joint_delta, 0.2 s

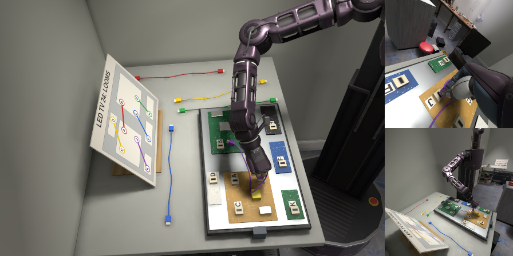R joints 50 59 -78 83 105 -42 -48, 457 -242 104, -13 4 -99, 56 83 -4, 0, tips 12 33 105, 14 43 105, 5 38 53, -9 36 47, -18 35 43. Torso joints 826. Base. Camera 1019 -71 1040, -50 -38 -78, -55 83 -6

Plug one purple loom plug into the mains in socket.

R498509498517493506510500t502516494i503485494m500500501r500500500l500500500 B500500500
